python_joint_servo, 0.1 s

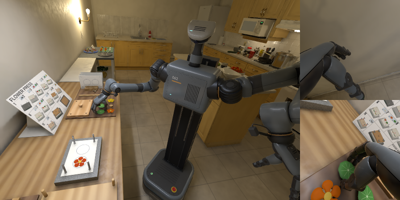R joints -35 25 31 128 36 -67 6, 322 -536 891, 1 0 -100, 93 -36 1, 52, tips 17 13 124, 27 82 125, 6 80 125, -13 40 65. L joints 60 136 -60 130 -97 71 -99, 379 443 1116, -1 0 -100, -50 -87 1, 96, tips 17 13 122, 29 -106 123, 6 -107 125, -18 -107 121. Torso joints 695. Camera 839 223 1548, -72 -45 -53, -57 82 8
right.servo_j([-0.612, 0.433, 0.539, 2.233, 0.633, -1.164, 0.108])
right.gripper.move(0.052)
right.move_thumb(0.017, 0.013, 0.124)
right.move_index(0.027, 0.082, 0.125)
right.move_middle(0.006, 0.080, 0.125)
right.move_ring(-0.013, 0.040, 0.065)
left.servo_j([1.056, 2.370, -1.050, 2.271, -1.697, 1.246, -1.723])
left.gripper.move(0.096)
left.move_thumb(0.017, 0.013, 0.122)
left.move_index(0.029, -0.106, 0.123)
left.move_middle(0.006, -0.107, 0.125)
left.move_ring(-0.018, -0.107, 0.121)
torso.move(0.695)

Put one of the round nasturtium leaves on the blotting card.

right.servo_j([-0.609, 0.448, 0.555, 2.258, 0.645, -1.195, 0.125])
right.gripper.move(0.050)
right.move_thumb(0.017, 0.014, 0.124)
right.move_middle(0.006, 0.079, 0.124)
